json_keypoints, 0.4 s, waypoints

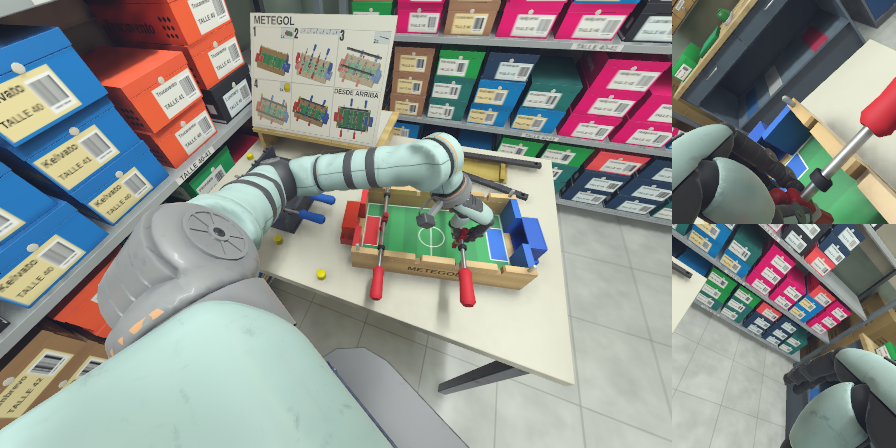R 503 -215 327, 0 0 -100, 100 0 0, 81, tips 13 -10 103, 18 89 104, 3 90 105. L 461 123 106, 3 2 -100, -60 80 -1, 8, tips 12 -27 104, 18 -47 106, 1 -48 105. Base. Head 48 49. Camera 104 58 552, 35 49 -80, 74 -67 -9
{"right": {"points": [502.8, -214.7, 447.2, 452.2, -214.7, 327.3, 552.8, -214.7, 327.0], "thumb": [12.6, -10.3, 103.3], "index": [17.8, 89.0, 104.3], "middle": [3.4, 89.6, 105.3]}, "left": {"points": [457.5, 121.3, 225.4, 453.3, 134.2, 105.4, 469.7, 112.0, 105.6], "thumb": [12.2, -26.8, 104.2], "index": [17.7, -46.5, 105.7], "middle": [1.1, -47.6, 104.7]}, "base": [0.0, 0.0, 0.000], "head": [0.833, 0.849]}

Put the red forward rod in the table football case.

{"right": {"points": [502.6, -214.9, 447.2, 452.0, -214.7, 327.4, 552.6, -214.7, 327.1]}, "left": {"points": [455.1, 121.0, 208.1, 453.4, 132.9, 88.2, 465.3, 116.8, 88.1], "thumb": [16.2, -63.8, 83.2], "index": [15.9, -20.0, 90.5], "middle": [4.1, -34.6, 97.7]}}
